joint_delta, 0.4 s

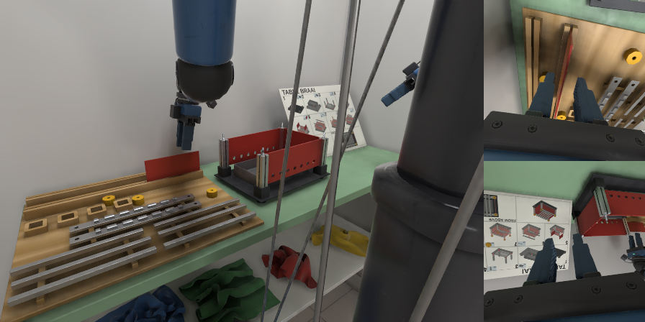R joints 47 2 109 48 -108 -78, 432 -361 252, 47 53 -70, -75 66 0, 26. L joints 2 13 85 -10 -101 108, 501 266 128, -7 17 -98, -93 -36 0, 30. Torso joints 845. Base. Camera -283 260 362, 91 -20 -35, -22 -98 0

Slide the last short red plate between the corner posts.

R499500500500500500500 L508495489499521494500 B500500500
